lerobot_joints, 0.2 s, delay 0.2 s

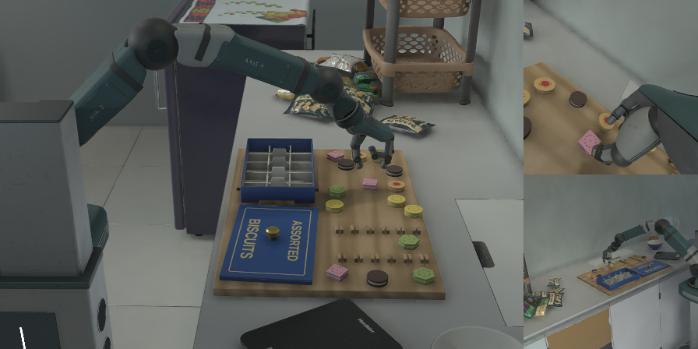R joints 75 39 76 28 17, 260 -673 81, 18 1 -98, 2 -100 0, 23, tips 15 20 124, 15 74 126, 7 43 74. Torso joints 535. Base. Camera -1228 -470 783, 90 3 -44, 2 -100 -1
{"j1.pos": 75.5, "j2.pos": 38.6, "j3.pos": 75.7, "j4.pos": 27.7, "j5.pos": 17.1, "grip.pos": 24, "thumb_x.pos": 14.7, "thumb_y.pos": 20.2, "thumb_z.pos": 124.3, "index_x.pos": 15.1, "index_y.pos": 73.6, "index_z.pos": 125.7, "middle_x.pos": 6.6, "middle_y.pos": 43.1, "middle_z.pos": 73.9, "t1.pos": 535.0, "forward.pos": 0.0, "left.pos": 0.0, "turn_left.pos": 0.0}

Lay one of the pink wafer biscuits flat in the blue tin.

{"j1.pos": 75.2, "j2.pos": 39.9, "j3.pos": 77.8, "j4.pos": 23.6, "j5.pos": 19.3, "grip.pos": 24, "thumb_x.pos": 14.8, "thumb_y.pos": 20.0, "thumb_z.pos": 124.3, "index_x.pos": 15.0, "index_y.pos": 73.7, "index_z.pos": 125.6, "middle_x.pos": 6.6, "middle_y.pos": 43.0, "middle_z.pos": 74.0, "t1.pos": 535.0, "forward.pos": 0.0, "left.pos": 0.0, "turn_left.pos": 0.0}
